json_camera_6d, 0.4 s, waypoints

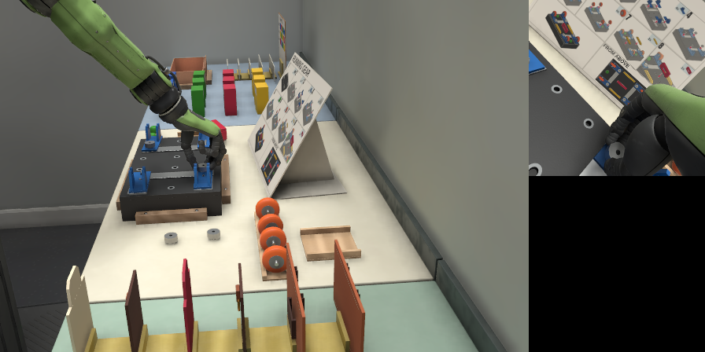R -138 -28 1303, 1 92 39, 94 -14 32, 16, tips 13 30 124, 24 58 124, 6 63 125, -10 41 60. Base. Camera 566, -3 -92 -39
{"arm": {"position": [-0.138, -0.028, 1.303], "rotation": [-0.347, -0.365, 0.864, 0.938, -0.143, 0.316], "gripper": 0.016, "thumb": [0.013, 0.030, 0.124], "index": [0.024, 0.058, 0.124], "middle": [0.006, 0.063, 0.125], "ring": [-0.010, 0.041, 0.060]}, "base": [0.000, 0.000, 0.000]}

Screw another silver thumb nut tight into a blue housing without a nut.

{"arm": {"position": [-0.138, -0.027, 1.300], "rotation": [0.217, -0.390, 0.895, 0.976, 0.060, -0.210], "gripper": 0.001, "thumb": [0.021, 0.064, 0.109], "index": [0.021, 0.045, 0.119], "middle": [0.005, 0.044, 0.116], "ring": [-0.010, 0.042, 0.057]}, "base": [0.000, 0.000, -0.001]}
